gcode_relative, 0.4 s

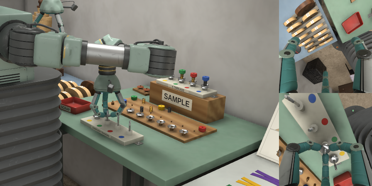R 346 -188 43, -6 -10 -99, -50 86 -6, 23, tips 0 -21 132, 17 9 132, -16 9 132. L 382 231 260, 0 0 -100, 0 -100 0, 142, tips 0 82 147, 71 -41 147, -71 -41 147. Base. Camera -493 -1268 559, 64 70 -30, 75 -66 4

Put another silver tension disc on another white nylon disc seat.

T1 G91 G1 X0.1 Y0.3 Z-0.9 A0.0 B0.0 C0.0 S8.3
T2 G91 G1 X-0.3 Y-0.2 Z0.2
